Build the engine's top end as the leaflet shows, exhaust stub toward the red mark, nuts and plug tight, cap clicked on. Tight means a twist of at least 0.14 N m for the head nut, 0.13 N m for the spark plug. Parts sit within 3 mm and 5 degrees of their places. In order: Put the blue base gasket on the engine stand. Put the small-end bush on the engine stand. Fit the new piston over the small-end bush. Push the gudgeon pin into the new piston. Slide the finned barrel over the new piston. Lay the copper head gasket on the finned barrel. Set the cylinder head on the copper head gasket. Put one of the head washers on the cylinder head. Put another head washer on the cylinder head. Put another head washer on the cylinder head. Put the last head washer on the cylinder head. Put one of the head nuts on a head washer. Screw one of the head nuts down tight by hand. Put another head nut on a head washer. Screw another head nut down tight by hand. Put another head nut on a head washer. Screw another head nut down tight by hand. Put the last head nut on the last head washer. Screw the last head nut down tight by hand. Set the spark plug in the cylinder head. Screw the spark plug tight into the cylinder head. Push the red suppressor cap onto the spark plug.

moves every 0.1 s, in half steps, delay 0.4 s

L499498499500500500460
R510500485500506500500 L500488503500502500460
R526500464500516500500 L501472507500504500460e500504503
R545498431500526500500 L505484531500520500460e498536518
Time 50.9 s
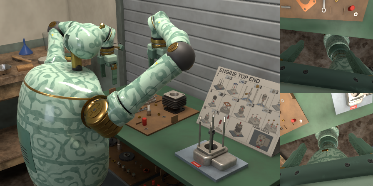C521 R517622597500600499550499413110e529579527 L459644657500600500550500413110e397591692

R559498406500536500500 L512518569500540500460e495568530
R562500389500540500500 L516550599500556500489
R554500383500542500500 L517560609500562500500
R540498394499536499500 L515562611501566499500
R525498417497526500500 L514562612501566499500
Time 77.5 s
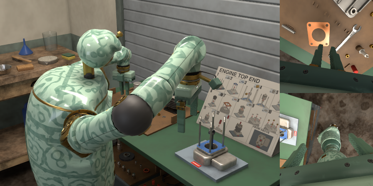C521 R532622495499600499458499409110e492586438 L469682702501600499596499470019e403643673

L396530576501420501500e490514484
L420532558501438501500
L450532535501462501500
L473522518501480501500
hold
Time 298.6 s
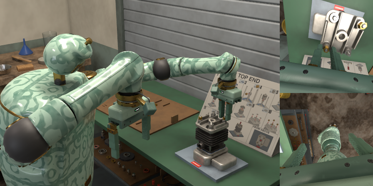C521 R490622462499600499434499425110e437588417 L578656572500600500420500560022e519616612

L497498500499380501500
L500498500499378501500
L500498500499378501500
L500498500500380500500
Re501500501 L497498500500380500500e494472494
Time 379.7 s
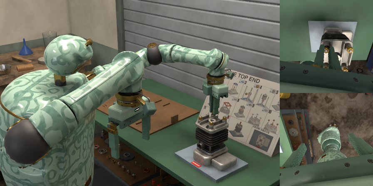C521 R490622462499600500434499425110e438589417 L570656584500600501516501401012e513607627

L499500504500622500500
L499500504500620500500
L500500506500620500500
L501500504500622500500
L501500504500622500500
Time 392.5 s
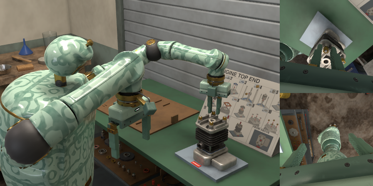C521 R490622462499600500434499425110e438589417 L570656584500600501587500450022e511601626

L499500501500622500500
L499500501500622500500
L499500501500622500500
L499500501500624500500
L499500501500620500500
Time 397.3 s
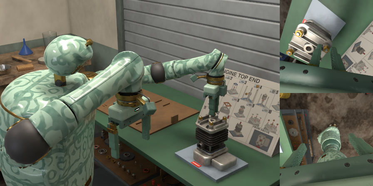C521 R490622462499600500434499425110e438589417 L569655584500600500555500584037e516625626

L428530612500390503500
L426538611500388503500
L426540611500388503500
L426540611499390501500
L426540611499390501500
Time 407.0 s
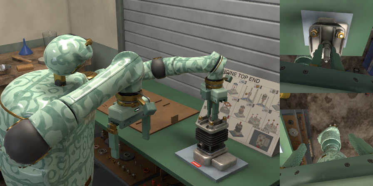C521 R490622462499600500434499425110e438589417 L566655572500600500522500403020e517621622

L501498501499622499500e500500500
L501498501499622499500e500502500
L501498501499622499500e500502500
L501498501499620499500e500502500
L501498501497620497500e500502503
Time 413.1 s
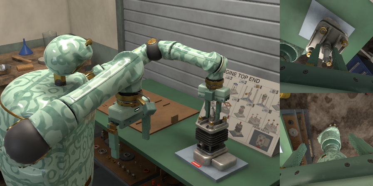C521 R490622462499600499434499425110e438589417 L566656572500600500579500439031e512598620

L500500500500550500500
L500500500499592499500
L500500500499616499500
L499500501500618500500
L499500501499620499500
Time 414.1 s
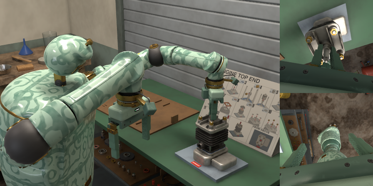C521 R490622462499600500434499425110e438589417 L566656572500600500483500402020e515607622

L500500503499622499500
L500500503499620499500
L500500503499622499500
L500500503499620499500
L500500503499624499500
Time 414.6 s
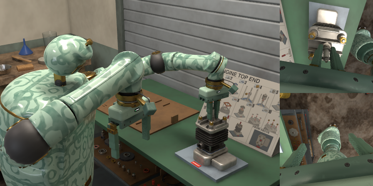C521 R490622462499600500434499425110e438589417 L566656572500600500402500480020e516615622

L500500503499622499500
L501500501499620499500
L501500501499620499500e500512500
L503500503497620497500e500502503
L503500503499620499500e497500506
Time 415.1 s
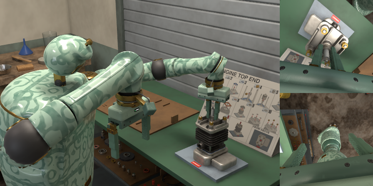C521 R490622462499600500434499425110e438589417 L566656572500600501438499578020e518623621

L501500501499622499500e499506501
L501500501499620499500e500508500
L501500501499622499500e499502504
L501500501499614499500
L501500501497572500500
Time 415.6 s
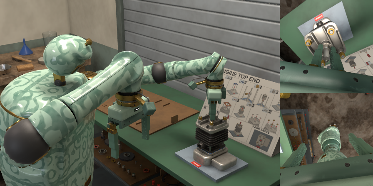C521 R490622462499600500434499425110e438589417 L566656572500600501530499595020e518624620

L500500500497528500500
hold
hold
hold
L500500500499452499511
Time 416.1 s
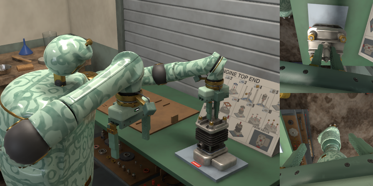C521 R490622462499600500434499425110e438589417 L566656572500600501592500538020e518626620

L500500500500404500500
L500498500499380501500
L499496499499376501500
L499498499500378500500
L500498500500380500500
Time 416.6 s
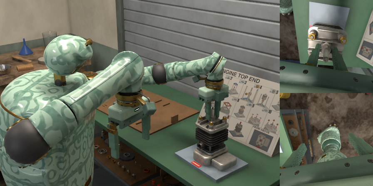C521 R490622462499600499434499425110e438589417 L566656573500600501568499573031e518624621

L499498501500380500500
L499498501500378500500
L497498500500380500500
L499498499499378501500
L500498500499378501500
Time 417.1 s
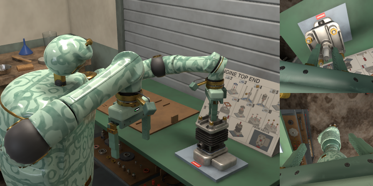C521 R490622462499600499434499425110e438589417 L566656572500600500476500597031e516615622

L500498500500378500500
L499498501500378500500
L497498500500380500500
L499498501501380501500
L500498500500378503500
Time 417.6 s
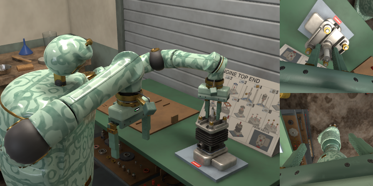C521 R490622462499600499434499425110e438589417 L566656572501600500401501513031e515608623

L500498500499380501500e489464491
L499498501500380500500e493474493
L497498500500378500500
L497500500500378500500e497494500
L500498500500378500500e500504503
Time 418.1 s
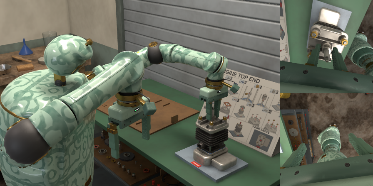C521 R490622462499600499434499425110e438589417 L566656572500600500434500425031e513600621

L500498500499380501500e500504503
L499500501499380501500e503504500
L499498501500388500500e501500499
L499500501500428500500
L500498500500472500500
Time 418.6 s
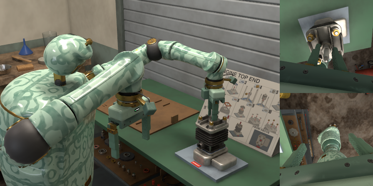C521 R490622462499600500434499425110e438589417 L566656572500600500536500407031e512599620

hold
L497498500500500500500
hold
hold
L500500500500502500469
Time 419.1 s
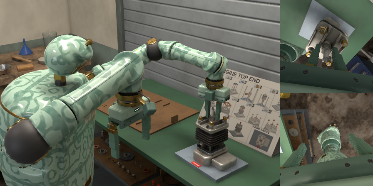C521 R490622462499600500434499425110e438589417 L566656572500600500579500439031e512598620

L500500500500510500500
L500500500500548500500
L500500500500590500500
L500500500499616499500
L499500501499622499500
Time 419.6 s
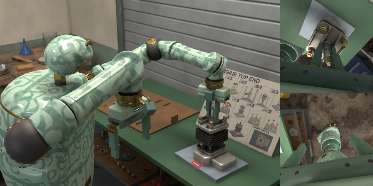C521 R490622462499600500434499425110e438589417 L566656572500600500575500434020e512598620

L499500501499620499500
L499500501499620499500
L499500501499620499500
L499500501499620499500
L499500501500622500500
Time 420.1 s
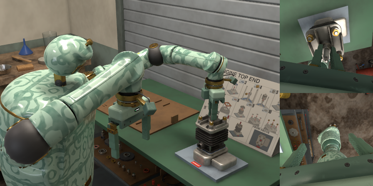C521 R490622462499600500434499425110e438589417 L566656572500600500482500402020e514606622

L499500501500620497500
L500500503500622497500
L500500503500624497500
L500500503500620497500
L500500503500622497500
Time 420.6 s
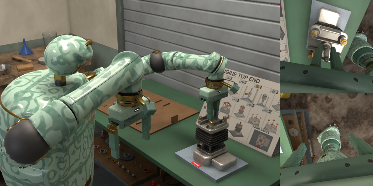C521 R490622462499600500434499425110e438589417 L566656572500600500409500459020e516614623

L500500503500622497500
L500500503499622499500
L501500501499622499500
L501500501499622499500e500516497
L501500501497622497500e500508500
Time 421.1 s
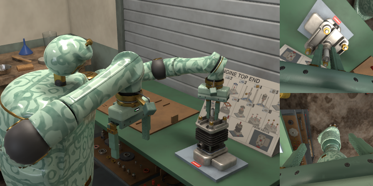C521 R490622462499600500434499425110e438589417 L566656572500600500429500571020e517621621

L501500501497620497500e499502504
L501500501499620499500e499500504
L501500501499622499500e500500503
L501500501499622499500e499500504
L501500501499612499500
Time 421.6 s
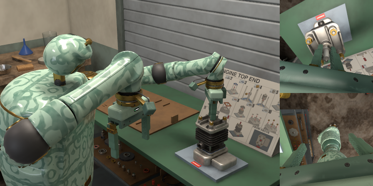C521 R490622462499600500434499425110e438589417 L566656572500600500520500598020e518625620

L501500501499572499500
L500500500499528499500
hold
hold
hold
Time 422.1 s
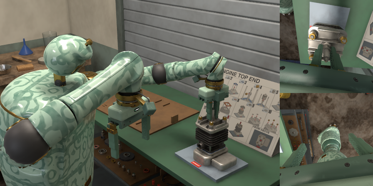C521 R490622462499600500434499425110e438589417 L566656572500600500592500540020e518626620

hold
L500498500499452499511
L500498500500406500500
L500498500500386500500
L500498500500384500500
L500498500500382500500
L499498501500382500500
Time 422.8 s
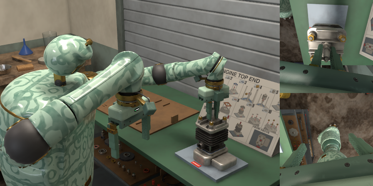C521 R490622462499600499434499425110e438589417 L566656573500600500576500565031e518623621

L497498500500386500500
L499498499500386500500
L500498500500384500500
L499498501500384500500
L499498501500384500500
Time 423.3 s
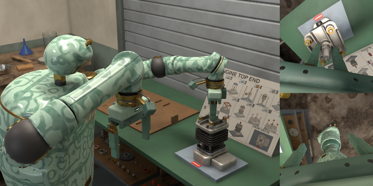C521 R490622462499600499434499425110e438589417 L566656572500600500481500598031e516616622

L499498501499382501500
L500498500499384501500
L499498499500386500500
L499498499500384500500
L497498500500382500500
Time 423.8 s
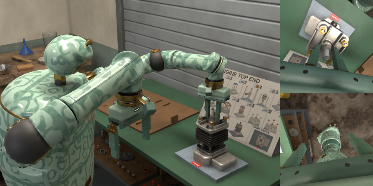C521 R490622462499600499434499425110e438589417 L566656573500600500409500543031e515609623

L499498501500384500500e490466493
L500498500500384500500
L500498500499384501500e494482494
L499500501499392501500
L499500501500428500500e501500499
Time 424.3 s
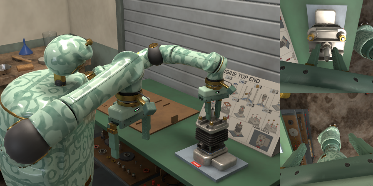C521 R490622462499600499434499425110e438589417 L566656572501600500418501443031e513601621

hold
hold
hold
L499500501499502501469
L499500501500510500500
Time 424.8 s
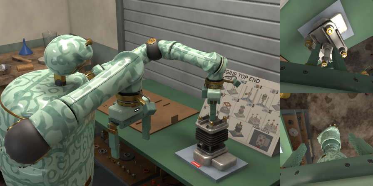C521 R490622462499600500434499425110e438589417 L566656572501600500487500401031e512599620

L500498503500548500500
L499500501500590500500
L499500501500614500500
L499500501499618499500
L500500503500620497500e508526506
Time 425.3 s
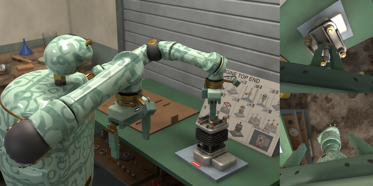C521 R490622462499600500434499425110e438589417 L566656572501600500481500402020e513600621

L500500503500620497500
L500498503499620499500
L500498503499620499500
L500498503500618497500
L501498501500618497500
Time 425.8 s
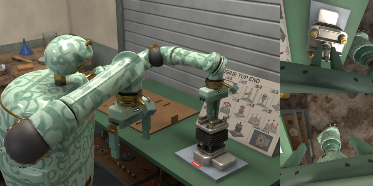C521 R490622462499600500434499425110e438589417 L566656572500600500407500464020e515607622

L501498501500620497500
L501498501500614497500
L501498501499588499500
L501498501499562499500
L501498501499546499500
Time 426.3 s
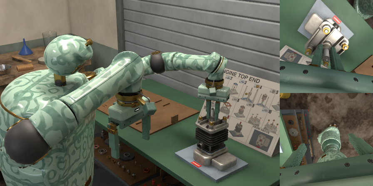C521 R490622462499600500434499425110e438589417 L566656572500600500424500565020e516615622

L501498501499544499500
L501498501499542499500
L501498501499542499500
L501498501499532499500
L501498501500522497500
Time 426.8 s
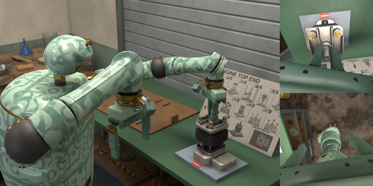C521 R490622462499600500434499425110e438589417 L566656572499600500480500598020e517620621

L499500501500498500500
hold
hold
hold
hold
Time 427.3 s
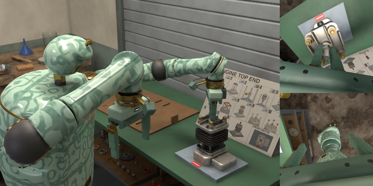C521 R490622462499600500434499425110e438589417 L566656572500600500507500600020e518621621

L500500500500520500500
L500500500499540499500
L500500500499534499500
hold
hold
L499500501500504500512
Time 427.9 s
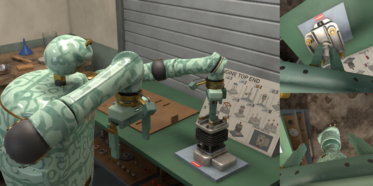C521 R490622462499600500434499425110e438589417 L566656572499600500513500599020e518622621

hold
hold
hold
hold
hold
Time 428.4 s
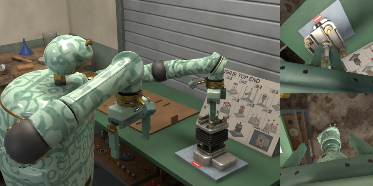C521 R490622462499600500434499425110e438589417 L566656572500600500522500598032e518623621

L500472500500502500504
L497442503500500500500
L490422515500490500500
L482424537500476500500
L468448573500454500500e464448569
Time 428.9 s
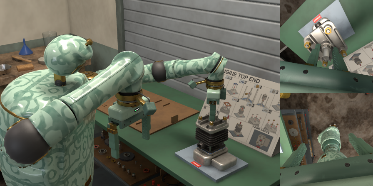C521 R490622462499600499434499425110e438589417 L566653572499600500524500597036e518622621

L452482603500436500500e448470604
L443516614500430500500e438494611
L440534611501428501500
L438554602500432503500
L438564597500436503500
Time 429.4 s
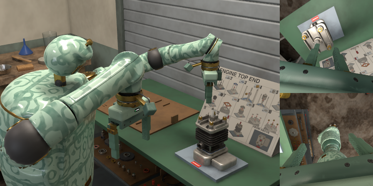C521 R490622462499600500434499425110e438589417 L560640585500600500494500600036e511609633

L434572592500438503500
L429572591501440501500
L425572589501440501500
L421570585501442501500
L420568584500442503500
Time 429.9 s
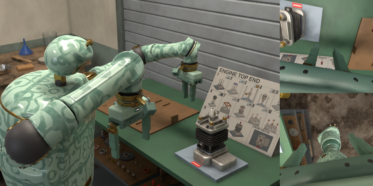C521 R490622462499600500434499425110e438589417 L544654611500600500439501580036e491617658

L418566582500444503500
L414566581501444501500
L413564577501446501500
L411562575500446500500
L417558572500450500500
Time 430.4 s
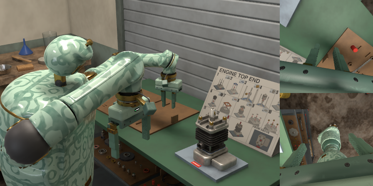C521 R490622462499600500434499425110e438589417 L523672633500600499408500538036e464629673

L431554558501460501500e405528494
L451544539501472501500
L477524519501486501500
L491508508
hold
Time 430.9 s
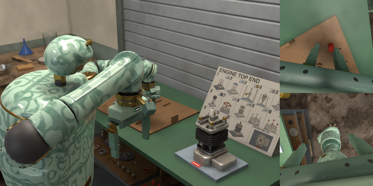C521 R490622462499600500434499425110e438589417 L502688651500600500400500494036e433637674

L500498500500500500500
hold
hold
L504516499
L507534499501500499500
L504540499
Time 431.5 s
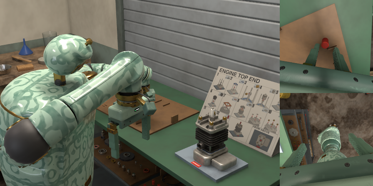C521 R490622462499600499434499425110e438589417 L498691654500600500401500488036e430638674

L501534499e500516497
L500522500
hold
hold
hold
